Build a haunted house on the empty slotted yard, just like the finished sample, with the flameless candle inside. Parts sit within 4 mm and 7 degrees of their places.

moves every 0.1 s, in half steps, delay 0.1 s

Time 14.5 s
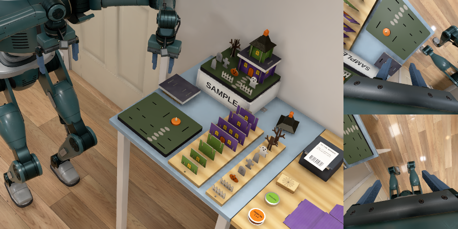C545 R434758557500600500423500436110e369716521 L520781588500600500404500527048e515750660

B505492512
B506489516
B507487519
L500500500 B508486522
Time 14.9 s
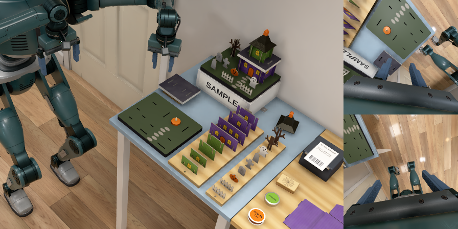C545 R435758555500600500425500433110e372716516 L520781590500600500403500523048e512750661

B509484525
B510482529
B511480531
B512479534
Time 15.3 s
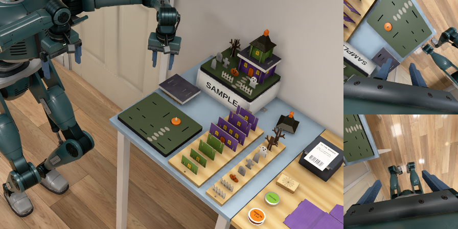C545 R438758552500600500431500428110e378716508 L520781593500600500401501516048e506750663

B513477537
B514475540
B515474542
B516472544
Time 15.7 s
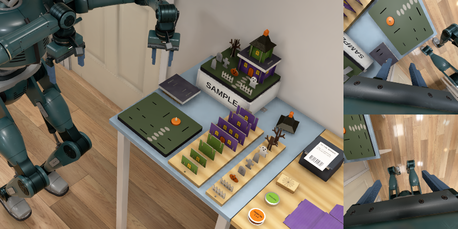C545 R443758547500600500439500421110e388716497 L519781597501600500400501505048e498750666

B517471546
B518469549
B519468551
B519467552
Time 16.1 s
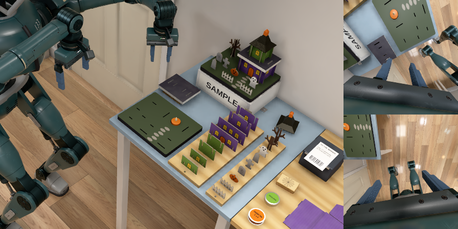C545 R449758542500600500451500413110e401716485 L518781603501600500400501490048e487750667

B520467554
B521466555
B521464557
B522463559
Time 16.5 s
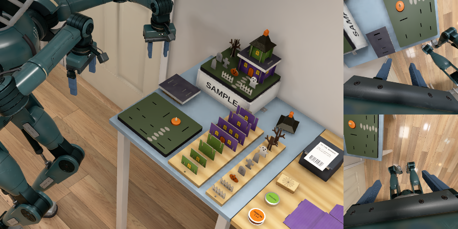C545 R457758538500600500466500406110e420716474 L515781608501600500403501474048e474750667

B522463559
B523463561
B523462562
B523462561
